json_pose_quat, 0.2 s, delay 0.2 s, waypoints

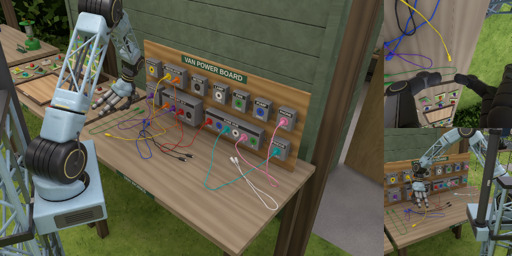R 314 590 158, -35 10 -93, -85 -46 27, 26, tips 0 -26 157, 30 124 157, 0 23 160, -30 125 157. Base. Camera 178 -888 985, 29 79 -54, 94 -34 1
{"arm": {"position": [0.314, 0.590, 0.158], "rotation": [0.052, 0.835, -0.519, -0.176], "gripper": 0.026, "thumb": [0.000, -0.026, 0.157], "index": [0.030, 0.124, 0.157], "middle": [0.000, 0.023, 0.160], "ring": [-0.030, 0.125, 0.157]}, "base": [0.000, 0.000, 0.000]}

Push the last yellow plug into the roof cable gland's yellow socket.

{"arm": {"position": [0.269, 0.595, 0.085], "rotation": [-0.004, 0.929, -0.347, -0.127], "thumb": [0.000, -0.026, 0.158]}, "base": [0.000, 0.000, -0.001]}
